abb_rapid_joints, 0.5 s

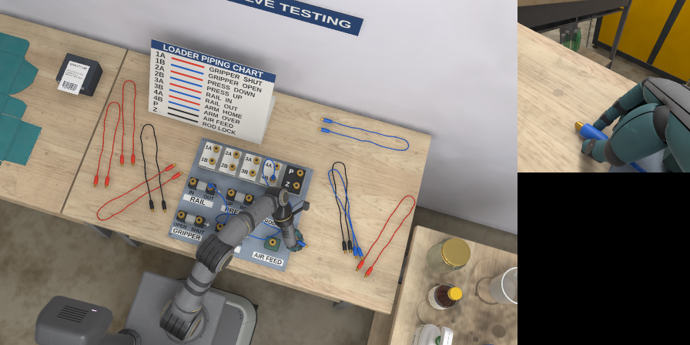R joints 14 42 -9 85 145 -79 -5, 408 -285 6, 7 -49 -87, -99 -14 -1, 6, tips 13 26 105, 13 51 106, 5 37 63. Torso joints 496. Base. Camera 31 -221 1957, 28 7 -96, 29 -96 2
MoveAbsJ [14.1,42.2,-9.4,84.7,145.4,-79.2,-5.3], vmax, fine, tool0;
g_MoveTo 5.7;
Set_thumb [12.9,25.7,104.6];
Set_index [13.0,51.3,106.0];
Set_middle [5.5,36.7,62.7];
Set_torso [495.5];
Set_base [0.0,0.0,0.0];

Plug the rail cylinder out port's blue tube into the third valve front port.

g_MoveTo 0.0;
Set_thumb [13.7,34.9,102.6];
Set_index [14.2,43.0,103.2];
Set_middle [5.5,36.9,58.1];
Set_base [-0.1,0.0,0.0];
